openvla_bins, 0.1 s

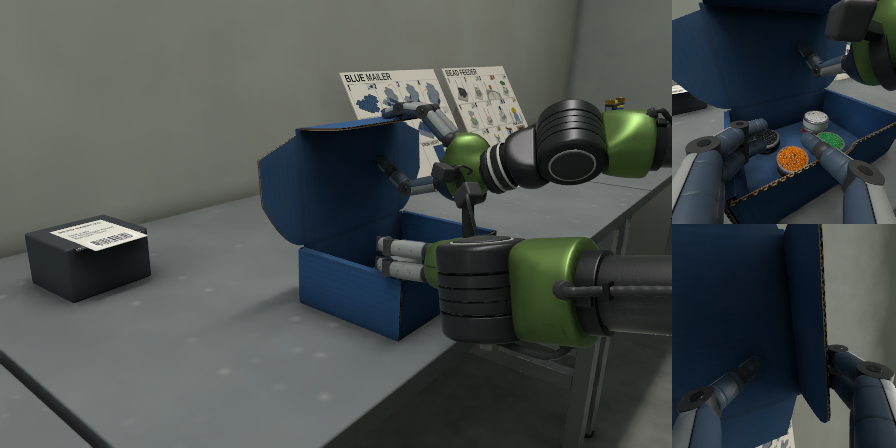R 75 -115 765, -80 -38 46, 19 -89 -41, 51, tips 0 -32 145, 12 36 147, -12 36 147. L 88 34 665, -42 -8 91, 91 2 42, 36, tips 0 27 146, 12 -26 147, -12 -26 147. Base. Camera 317, 1 -95 -30

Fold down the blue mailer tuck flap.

128 128 128 128 129 129 74 128 128 128 128 128 128 128 127 128 128 128 128 128 128 128 75 128 128 128 128 128 128 128 128 128 128 128 128
